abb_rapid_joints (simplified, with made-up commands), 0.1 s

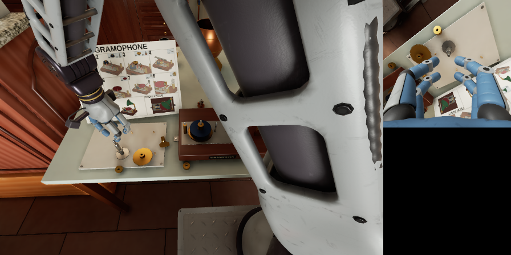R joints -52 30 106 0 45 -7, 634 422 123, -1 -1 -100, 51 86 -2, 28, tips 19 -22 146, 18 22 147, -18 22 146, -18 -22 146. Torso joints 339. Base. Head -3 53. Camera 310 187 554, 61 -3 -79, -4 -100 0
MoveAbsJ [-52.1,30.3,105.7,0.0,44.9,-7.4], v10, fine, tool0;
g_MoveTo 28.5;
Set_thumb [18.6,-22.1,146.4];
Set_index [18.4,22.3,146.6];
Set_middle [-18.4,22.3,146.3];
Set_ring [-18.4,-22.1,146.3];
Set_torso [338.7];
Set_base [0.0,0.0,0.0];
Set_head [-2.5,52.6];

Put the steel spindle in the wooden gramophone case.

MoveAbsJ [-52.2,30.7,106.0,0.3,43.8,-7.9], v60, fine, tool0;
g_MoveTo 29.1;
Set_thumb [18.6,-22.4,146.4];
Set_index [18.4,22.4,146.5];
Set_middle [-18.4,22.7,146.4];
Set_ring [-18.4,-22.6,146.4];
Set_base [0.0,-0.1,0.0];
